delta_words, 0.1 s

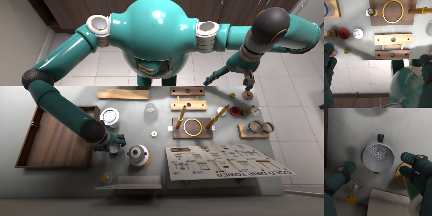R -213 724 135, -1 100 0, 94 1 35, 69, tips 0 -44 146, 12 42 147, -12 42 147. L 245 472 310, 0 100 0, -100 0 7, 126, tips 0 75 145, 12 -74 147, -12 -74 147. Base. Camera 812, 2 91 41, 100 -2 0

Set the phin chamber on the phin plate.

R down 16 open 1t500500500i500501500m500500500
